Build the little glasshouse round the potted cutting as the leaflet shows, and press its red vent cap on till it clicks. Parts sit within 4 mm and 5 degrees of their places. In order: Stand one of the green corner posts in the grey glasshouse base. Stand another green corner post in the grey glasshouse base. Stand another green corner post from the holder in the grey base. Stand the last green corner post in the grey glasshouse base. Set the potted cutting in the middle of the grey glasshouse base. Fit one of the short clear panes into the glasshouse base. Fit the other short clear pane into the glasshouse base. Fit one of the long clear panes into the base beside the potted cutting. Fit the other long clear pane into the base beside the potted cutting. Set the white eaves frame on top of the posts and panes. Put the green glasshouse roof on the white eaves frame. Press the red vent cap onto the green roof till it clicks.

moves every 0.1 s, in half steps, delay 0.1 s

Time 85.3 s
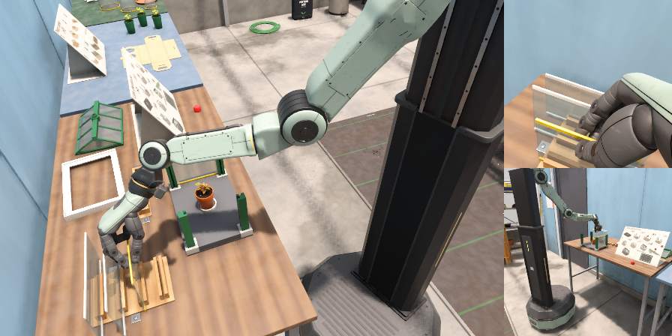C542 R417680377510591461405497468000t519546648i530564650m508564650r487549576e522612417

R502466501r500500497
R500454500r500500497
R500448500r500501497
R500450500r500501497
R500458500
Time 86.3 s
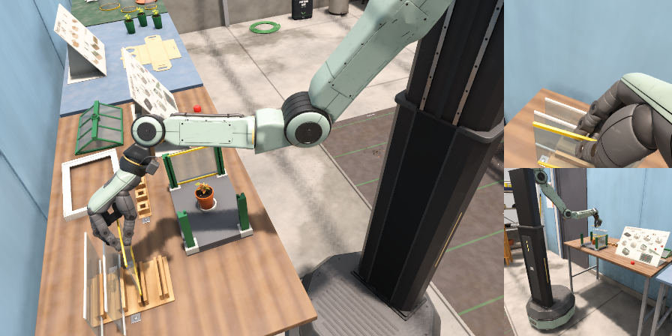C542 R417662378510591461405497468000t519546648i531562650m508564650r487551568e524614418

hold
R504482502500508500500
R509466505500516500500
R518454509500522500500
R523448512502526501500
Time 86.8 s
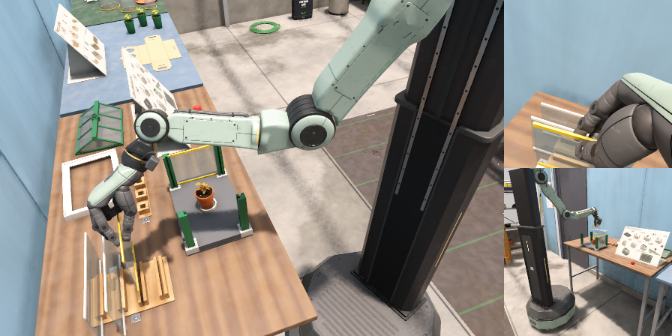C542 R418658378507591460403497476000t519546648i531562650m508564650r487551568e527615417

R529446518502530501500
R533448522501534498500
R535452523501534498500
R537456524501534498500
R537460524501536498500
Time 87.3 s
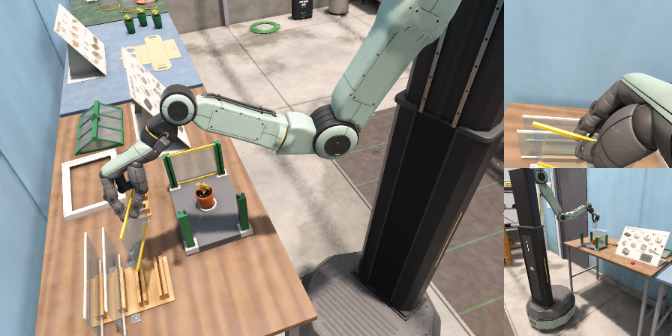C542 R427642385493592461401497510000t519546648i531562650m508564650r487551568e542623416

R539464525503536499500
R540468523503534499500
R540470523501534498500
R540474526501534498500
R539476528501534498500
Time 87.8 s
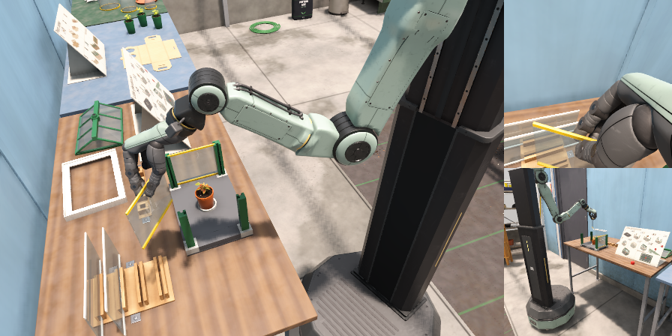C542 R437634391481592465408496540000t519546648i531562650m508564650r487551568e550626415

R539480528502536496500
R540482526502536496500
R543488525504534497500
R542492527504534497500
R540496526501534498500
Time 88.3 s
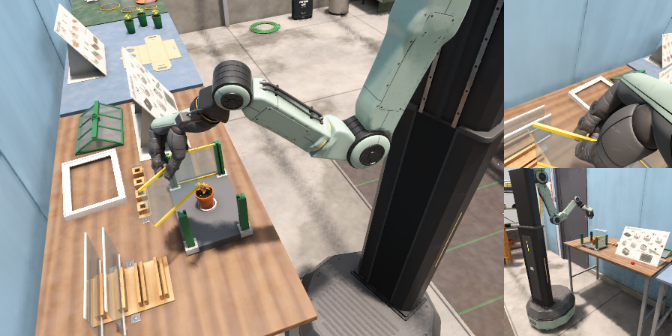C542 R448629399472593475427497568000t519546648i531562650m508564650r487551568e556628414

R542500527501536498500
R542506527502536496500
R540512526502534496500
R537518524502532496500t504520493i497489495m499492496
R532522521502530496500
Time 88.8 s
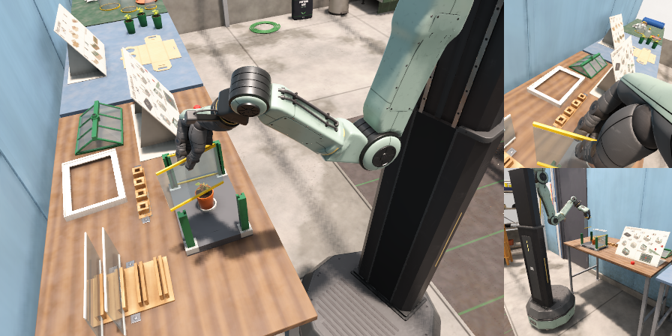C542 R459630407466593485454497589000t519546648i531562650m508564650r487551568e562629413

R526528516499526497500
R518530512499520497500
R512528507501514498500
R505524503501510498500
R502514501501506498500
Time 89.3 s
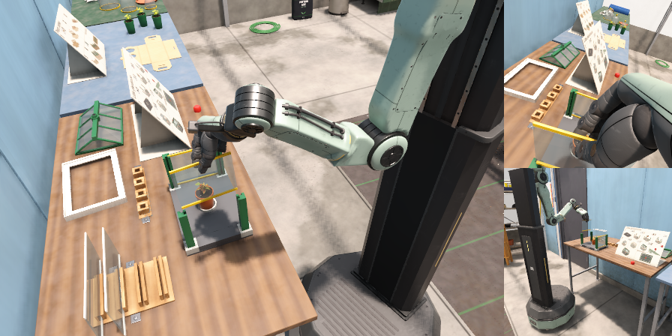C542 R464637411465593492472497596000t519546648i531562650m507564650r487551568e566630414

R500504500
hold
hold
R500504500501500498500
R500510500502502496500
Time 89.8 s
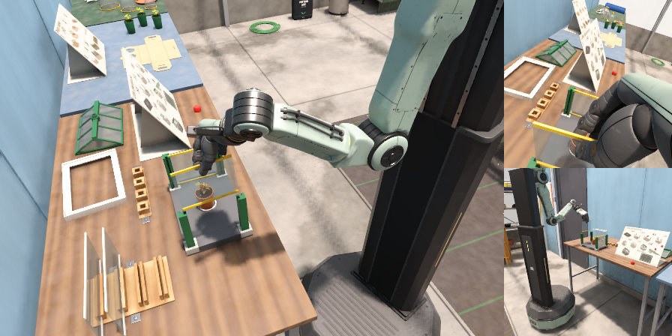C542 R464639411465594493474497597000t519546648i531562650m507564650r487551568e566630414

R500512500
R500510500
R500508500
R500508500
R496506498
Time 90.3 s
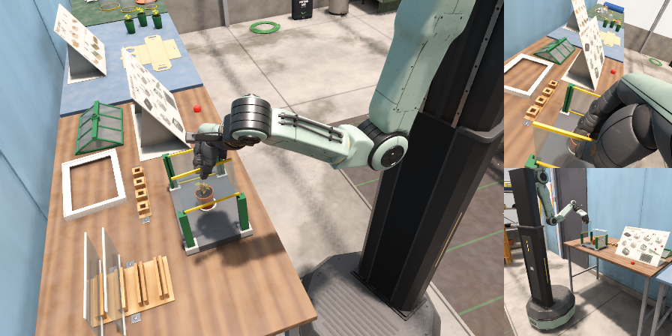C542 R464642411466594494475497597000t519546648i531562650m507564650r487551568e566630414

R493504496
R496506498499500502500
R504508502497500505500
R507508504497500505500
R510508503497500505500
